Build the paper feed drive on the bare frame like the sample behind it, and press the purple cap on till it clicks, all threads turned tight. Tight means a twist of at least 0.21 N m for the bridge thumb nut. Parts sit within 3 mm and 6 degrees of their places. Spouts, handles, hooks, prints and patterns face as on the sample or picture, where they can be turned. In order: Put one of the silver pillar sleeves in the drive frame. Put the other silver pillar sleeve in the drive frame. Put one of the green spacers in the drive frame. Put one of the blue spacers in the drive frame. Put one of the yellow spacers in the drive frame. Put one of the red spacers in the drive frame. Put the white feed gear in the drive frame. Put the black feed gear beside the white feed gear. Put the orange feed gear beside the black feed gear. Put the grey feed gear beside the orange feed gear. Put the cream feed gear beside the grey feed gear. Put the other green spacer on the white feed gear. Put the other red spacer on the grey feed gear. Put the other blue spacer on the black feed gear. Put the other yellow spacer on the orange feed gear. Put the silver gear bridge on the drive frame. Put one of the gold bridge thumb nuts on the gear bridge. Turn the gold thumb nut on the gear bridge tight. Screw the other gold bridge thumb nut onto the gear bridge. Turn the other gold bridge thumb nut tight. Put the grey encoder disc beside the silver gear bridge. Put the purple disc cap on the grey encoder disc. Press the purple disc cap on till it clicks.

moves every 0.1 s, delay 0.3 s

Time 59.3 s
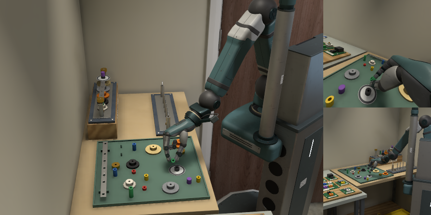C529 R507694511489584446403479487001t515536625i516560626m506544565e584589578

R494501493484507496500
R494502493483507496500
R494503493483507496500
R495502493483506495500
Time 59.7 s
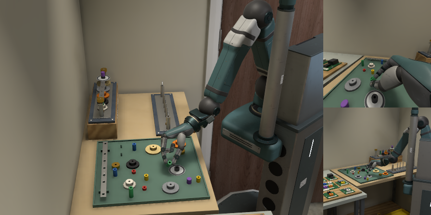C529 R505695507485570430401484505001t515536625i516560626m506544565e579591574

R495502493483506495500
R495504494484505496500
R495506495487504497500
R497509497492502498500
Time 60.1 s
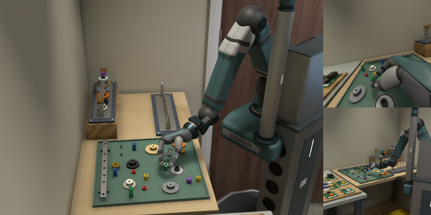C529 R502695504481551416402493517001t515536625i516560626m506544565e573595569

R499510499496501499500
R500507500
R500503500
hold
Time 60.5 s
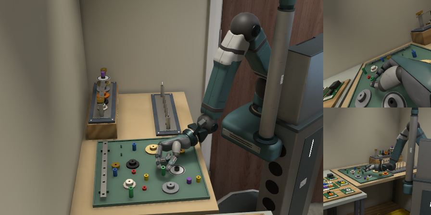C529 R500697501479536409403502523001t515536625i516560626m506544565e567599565

hold
Rt500505499i501494499
Rt500502500i500498500
Rt500499500i500501500
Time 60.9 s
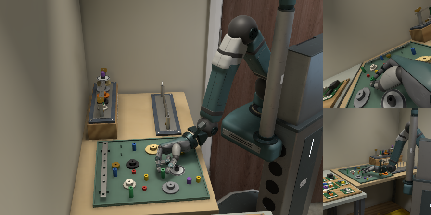C529 R500699501478535409403502524001t515536625i516560626m506544565e566601563

Rt500497500i499503500
Rt500495499i499505499
Rt501489499i500509499m500500502
Rt500492499i500505499
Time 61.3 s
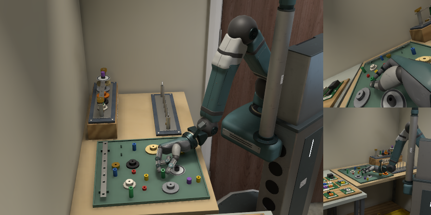C529 R500698501478535409403502524002t515535625i515561626m506544565e566601563

Rt500495500m500500507
R500500501
R502498506500501500500m500500505
R503496511
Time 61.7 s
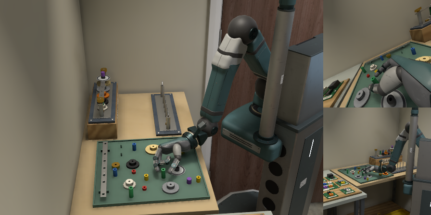C529 R500698501478535409403502524015t515526624i515568625m506544567e566601563

R503490511500501500500m500500502
R502484507501501500500
R500482503504499501500
R500484500507498501500
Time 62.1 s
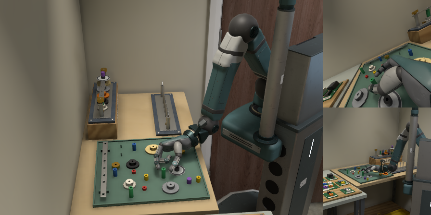C529 R501698503477535409403502525015t515526625i515568625m507544573e567600565

R499489498512496502500
R499494497516495503500
R499497497517494503500
R499497497517493503500
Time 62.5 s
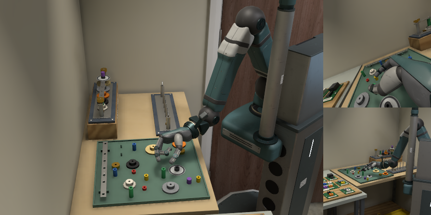C529 R501691505478541412403499524015t515526625i515568625m507544574e573595570

R499498496517492503500
R499498496516492503500
R499498496516492503500
R499497496516491503500
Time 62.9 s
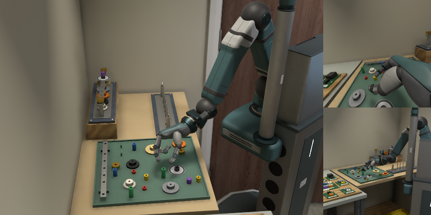C529 R501690504484561423401490513015t515526625i515568625m507544574e578592573

R499498496516491503500
R499499496516490502500
R498498496516490502500
R499498496515489502500
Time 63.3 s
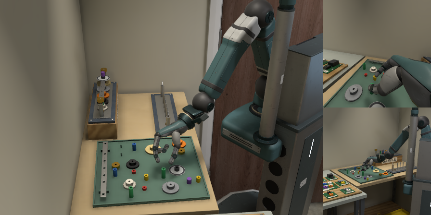C529 R500690503490578438401485497015t515526625i515568625m507544574e581591575

R499499496514489502500
R499499496514489502500
R499499496514488502500
R499499496514488502500
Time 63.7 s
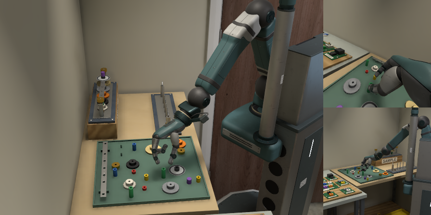C529 R500690502495590456404484478015t515526625i515568625m507544574e581590575

R499499495514488502500
R499499495513487501500
R500499496513487501500
R500500496512487501500
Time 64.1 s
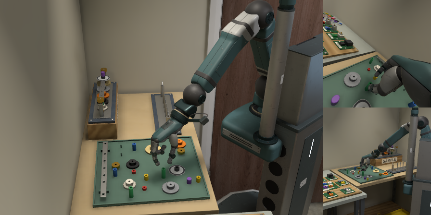C529 R499690501499597475410488459015t515526625i515568625m507544574e580591574

R500500496511488501500
R499499497508491501500
R500499498505495500500
hold
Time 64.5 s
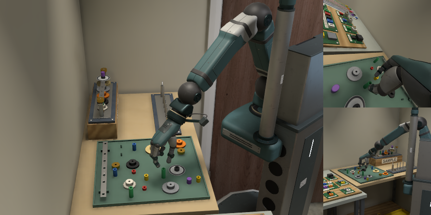C529 R499690500500600494419496441015t515526625i515568625m507544574e578592571

R500500500
hold
Ri500500501
Rt500496501i500505502m499500505
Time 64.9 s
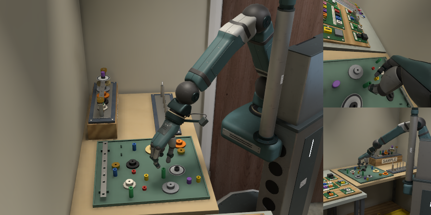C529 R499690500500600500424500436015t515526625i515568625m507544574e577593570

Rt500485502i501515502m499505523
Rt500472501i505528501m498527544
Rt500468498i505532497m497548545
Rt500475496i506522497m500552528
Ri505511497m503540509
Rm503522500
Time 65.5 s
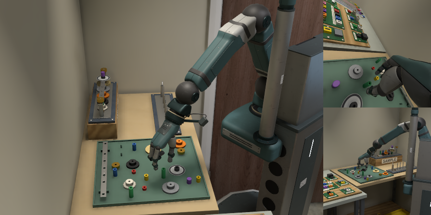C529 R499690500500600500423500436038t515513627i516583628m505548597e577593570

hold
hold
hold
hold
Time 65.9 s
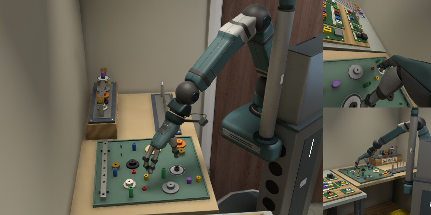C529 R499690500500600500423500436096t515488623i523605624m506603626e577593570

R500495500
R500491500t500511501i500495501m500493500
R501495503t500517501i500488501m500487500
R501503505t500516501i500487501m500487500
R501509503t500514500i500488500m500487500
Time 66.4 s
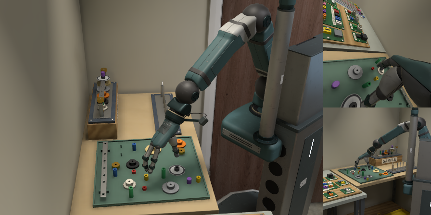C529 R499689499500600500423500436096t515488623i524606624m506606625e577593570

R500511501t500513500i500489500m500488500
R500507500t500513500i500489500m500488500
Rt500512500i500489500m500488500
Rt500510500i500488500m500488500
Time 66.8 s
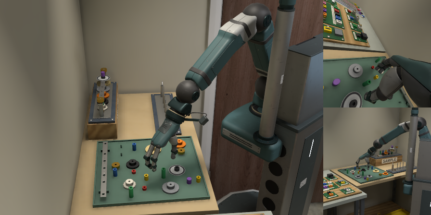C529 R499690501500600500423500436068t515507624i524590626m506590625e578593571

Rt500509500i500488500m500488500
Rt500508500i500488500m500488500
Rt501500500i500499500m500499500
Rt501505499i500497499m500498499
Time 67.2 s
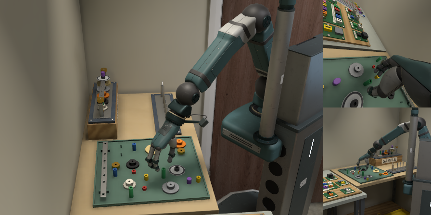C529 R499691501500600500423500436040t515521624i524576626m506575625e577593570

Rt500502500i500496500m500497500
hold
Rt500499500i500501500m500501500
Rt500499500i500499500m500499500
Rt500501500i500498500m500499500
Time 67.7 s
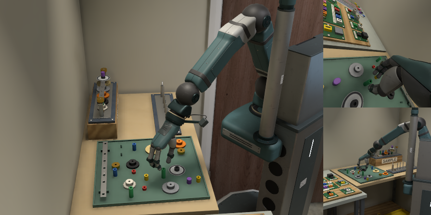C529 R499691501500600500423500436026t516527624i524568625m506568625e577593570

Rt500506499i500495499m500496499
R500506499t500507499i500496499
R500514498t500499500i500501500m500501500
R501518498t500497501m500501501
R501518499t500497501
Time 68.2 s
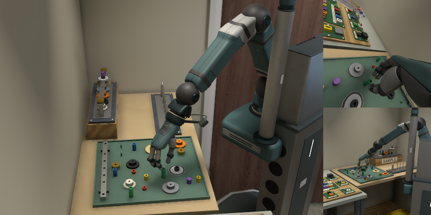C529 R499691501500600500423500436022t515528624i524565625m506565625e577593570

R500512500
hold
hold
Rt500502500i500498500m500498500
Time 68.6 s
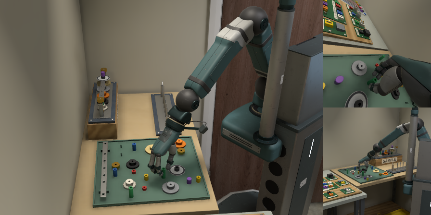C529 R500698500500600500423500436022t515528624i524565625m506565625e574595568

Rt500505500i500495500m500495500
hold
Rt500504500i500495500m500495500
Rt500504500i500495500m500495500
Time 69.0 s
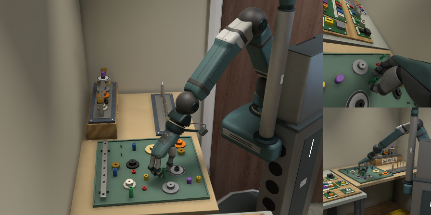C529 R499699500500600500423500436020t515529624i524565625m506564625e574595567

Rt500504500i500495500m500495500
Rt500504500i500495500m500495500
Rt500499500i500499500m500497500
Rt500504499i500498499m500499499
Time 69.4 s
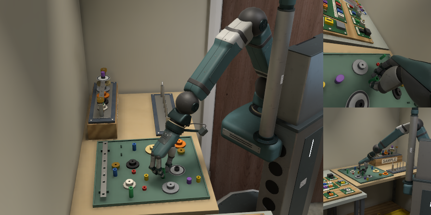C529 R499699500500600500423500436009t515534624i524558626m506558625e574595567

Rt500506498i499498499m500499499
Rt501508498i499497499m500498499
Rm500497499
hold
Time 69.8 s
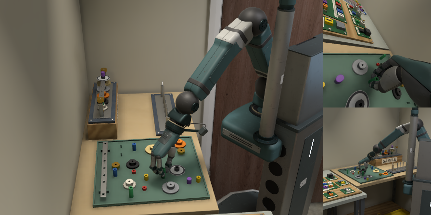C529 R499699500500600500423500436007t515534625i524556625m506556626e574595567

Rt501505499
hold
hold
R500493501
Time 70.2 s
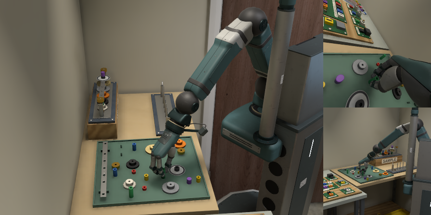C529 R499699500500600500423500436005t515536624i524557626m506556626e574595567

R500484503
R500477514500502500500
R500474528500505500500
R501478542500507500500
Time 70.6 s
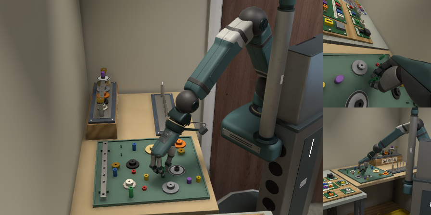C529 R499697500500600500423500436006t515536625i524557626m506556626e574595568

R500484551500509500500
R499489556500510500500
R499490558500511500500
R499490559501511500500
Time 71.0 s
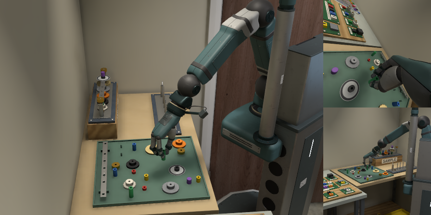C529 R500688513500600500419500442006t515536625i524557626m506556626e581590576

R499490559501512500500
R499490559501512500500
R499490559501513500500
R498490559501514500500
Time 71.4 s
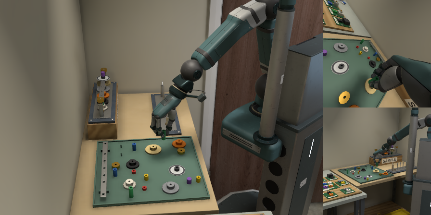C529 R500683537500600499410499456006t515536625i524557626m506556626e591586586

R498490560501514500500
R499490561501514499500
R499490561501515499500
R499490561501515500500
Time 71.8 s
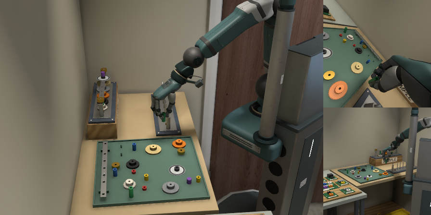C529 R500679560499600499403499474006t515536625i524557626m506556626e601585593

R499490561501516500500
R499490561501516500500
R499490561501516500500
R499490561501515500500
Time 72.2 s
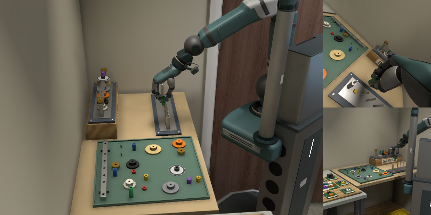C529 R500675584500600499400500495006t515536625i524557626m506556626e608585594

R500490561501515500500
R500495555501513500500
R501501545501510500500
R501509530501507500500
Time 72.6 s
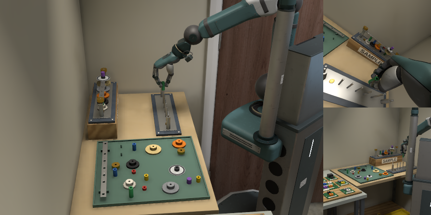C529 R500671608500600499402500518006t515536625i524557626m506556626e610585593

R501515516
R500513507
R500506504
hold
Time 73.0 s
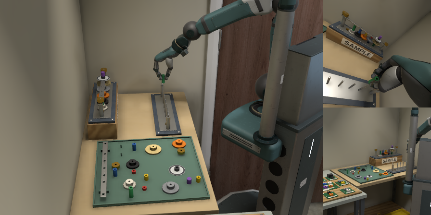C529 R500672623500600500405500530006t515536625i524557626m506556626e607585594

hold
R501501500
R501503501500501500500
R501503501
R500504500
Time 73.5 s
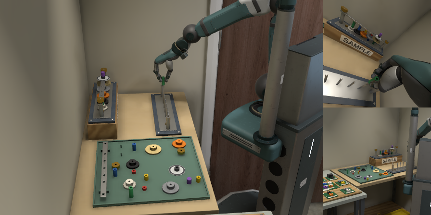C529 R500675624500600500405500531006t515536625i524557626m506556626e605585594

R500504500
R500504500
hold
hold
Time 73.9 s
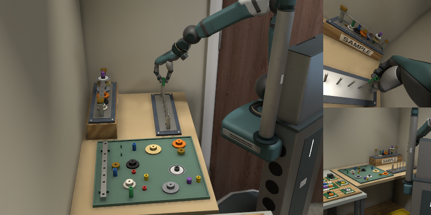C529 R500676625500600500405500531006t515536625i524557626m506556626e604585594

hold
R500507500
R500516500
R500524500
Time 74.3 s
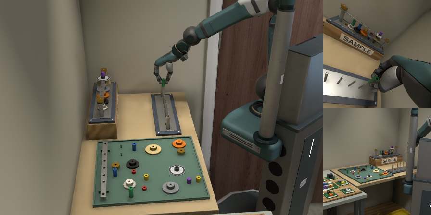C529 R500677625500600500405500531006t515536625i524557626m506556626e604585595

R500529500
R500531500500500500500
R500530500
R501525500
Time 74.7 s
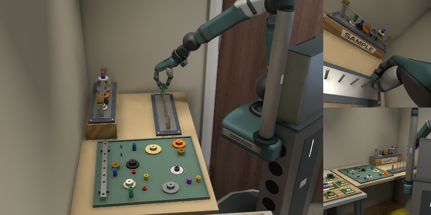C529 R500685625500600500405500531006t515535625i524557626m506556626e601585596

R501518500t500505499i500498500
R500509500t500502500i500499500m500499500
Rt500499500i500501500m500501500
Rt500497500i500503500m500503500
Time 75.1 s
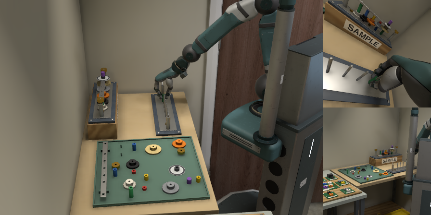C529 R501696625500600500405500531006t515535625i524557626m506556626e593586598

Rt500495500i500505500m500505500
Rt500494499i500507499m500508499
Rt500497500i500505500m500505500
Ri500502500
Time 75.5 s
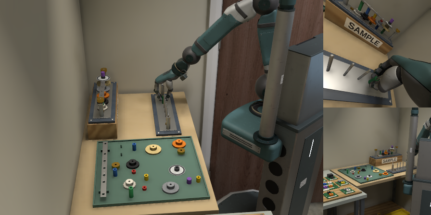C529 R500698625500600500405500531009t515533625i524558626m506558626e591586599

Rt500501500
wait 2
R500490500
R500479500
R500468499
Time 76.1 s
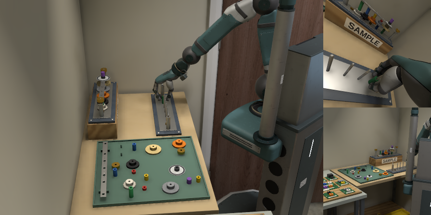C529 R500698625500600500405500531018t515530625i524563626m507564626e591586599

R498465495500499500500t500498500i500502500m500502500
R493473485500496500500
R487487474500492499500
R480497461500489499500
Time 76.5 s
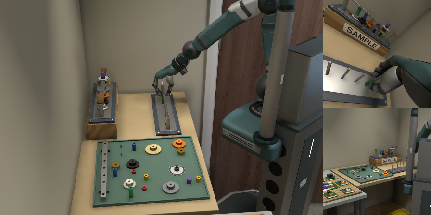C529 R500690624500600500405500531018t515530625i524563626m507564626e597585597

R476503452500487500500
R475505448500487500500
R474505446499487500500
R476506444499487500500
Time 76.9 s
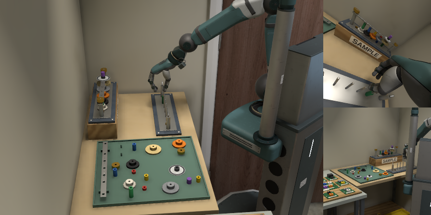C529 R495682615500600500402500521022t515528625i524565626m507566626e598585596

R479506443499487501500
R481506442499488501500
R484506441499488500500
R487506441499488500500
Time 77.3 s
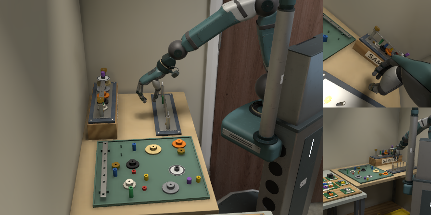C529 R484684593501600500400501502022t515528625i524565626m507566626e589586594

R490506440500488501500
R492506440499488501500
R494506441499489500500
R495506447499491500500
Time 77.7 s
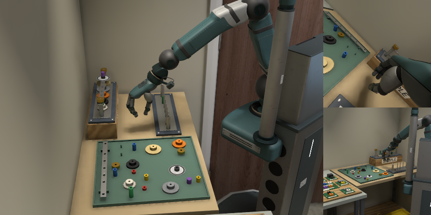C529 R477687570501600500401501484022t515528625i524565626m507566626e580589590

R496507455499492501500
R498511470499495501500
R500513484
R501509494500499500500
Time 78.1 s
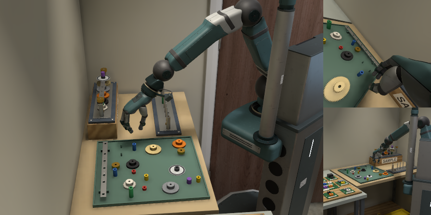C529 R474689549501600501405501470022t515528625i524565626m507566626e572592583

R501504498
hold
hold
R500504500
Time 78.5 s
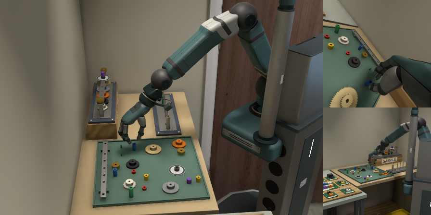C529 R473694539500600500407500464022t515528625i524565626m507566626e569594580

R500510500
R500514500
R500515500
R500513500
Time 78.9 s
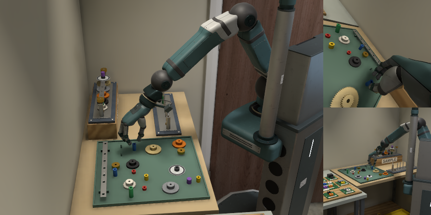C529 R473695539500600500407500464022t515528625i524565626m507566626e568595580

R500510500
R501506500
R501502500
hold
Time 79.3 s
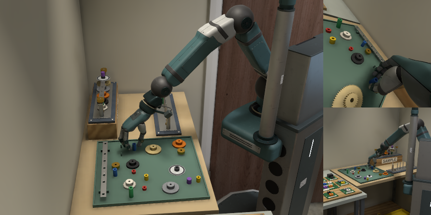C529 R473701539500600500407500464022t515528625i524565626m507566626e565596578

Rt500506500i500494500m500494500
hold
Rt500506500i500494500m500494500
Rt500505500i500493500m500494500
Rt500505500i500494500m500494500
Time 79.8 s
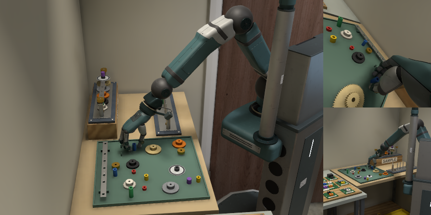C529 R473702538500600500407500464020t515529625i524564626m507565626e565597578

Rt500503500i500493500m500496500
Rt500503499i499498499m500498499
Rt501507497i499497498m500497497
Ri499499498
